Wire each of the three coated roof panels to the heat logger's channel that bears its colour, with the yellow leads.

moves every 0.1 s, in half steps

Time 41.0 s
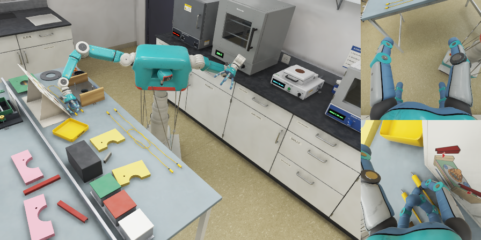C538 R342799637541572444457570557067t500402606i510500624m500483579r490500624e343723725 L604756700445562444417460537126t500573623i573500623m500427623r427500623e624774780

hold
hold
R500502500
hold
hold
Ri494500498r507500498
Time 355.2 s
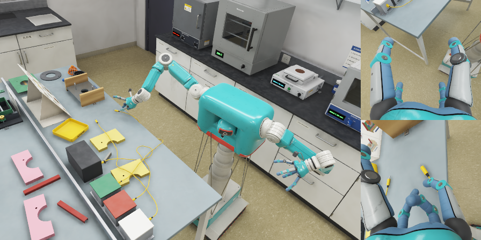C538 R423789645429568518566573483067t500402605i515500623m500483579r485500623e495717688 L649756478421562503471460587126t500573623i573500623m500427623r427500623e722774517

R492512522
hold
hold
hold
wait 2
R482514506500502500500
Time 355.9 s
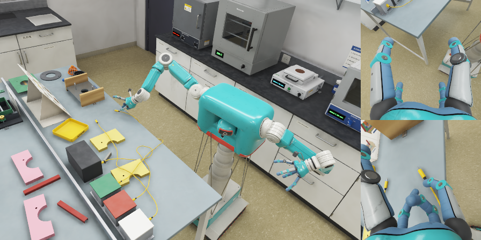C538 R422790647429568518566573483067t500402605i515500623m500483579r485500623e495716689 L649756478421562503471460587126t500573623i573500623m500427623r427500623e722774517

R466528514
R465532517
R476526511
R489514506
R497504502
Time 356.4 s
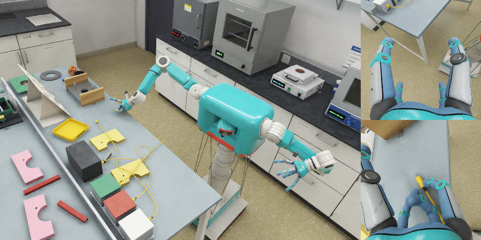C538 R416797649429568518566573483067t500402605i515500623m500483579r485500623e492721687 L649756478421562503471460587126t500573623i573500623m500427623r427500623e722774517

hold
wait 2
R494502502
R491506505
R491510505
R492508503
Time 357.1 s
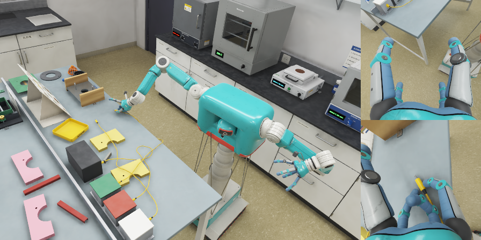C538 R414799650429568518566573483067t500402605i515500623m500483579r485500623e491722686 L649756478421562503471460587126t500573623i573500623m500427623r427500623e722774517

R496506501
R498504501
hold
hold
R498502501500502500500
hold
